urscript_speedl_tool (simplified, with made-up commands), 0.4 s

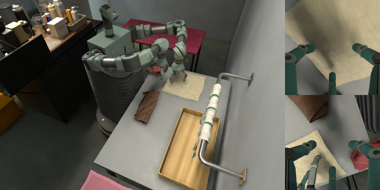R 91 878 1024, 0 100 0, -11 0 99, 79, tips 0 -48 146, 41 24 146, -41 23 146. L 219 948 1050, 1 100 0, 91 -1 -41, 91, tips 0 56 147, 45 -26 148, -45 -26 148. Base. Camera 1769, -3 73 68, 100 4 0

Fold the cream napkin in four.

right: speedl(in_tool([-0.052, 0.039, 0.041, 0.00, 0.00, 0.00]), a=5)
right: rq_move(113)
right: set_thumb([0.000, 0.000, 0.000])
right: set_index([0.000, 0.000, 0.000])
right: set_middle([0.000, 0.000, 0.000])
left: speedl(in_tool([-0.001, 0.136, -0.029, -0.14, 0.00, 0.00]), a=5)
left: rq_move(74)
left: set_thumb([0.000, 0.001, -0.001])
left: set_index([0.007, -0.005, -0.001])
left: set_middle([-0.007, -0.004, -0.001])
set_base([0.000, 0.000, 0.000])
